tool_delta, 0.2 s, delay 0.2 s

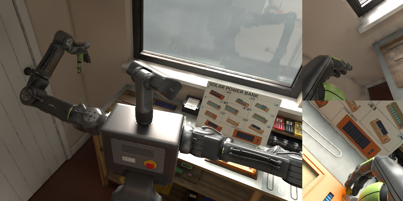R 583 957 718, 0 100 3, 22 -3 98, 6, tips 15 37 124, 24 61 125, 6 55 124, -10 42 56, -22 42 51. L -353 611 1072, 0 100 0, -24 0 -97, 96, tips 15 12 123, 21 -106 124, 4 -106 125, -13 -107 122, -28 -104 102. Base. Camera 1006, 2 62 79, 100 -3 0

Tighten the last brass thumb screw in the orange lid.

R503502499499501518494t503509497i499493498m500498499r500500500l501499500 L500499500500500500500 B500500500
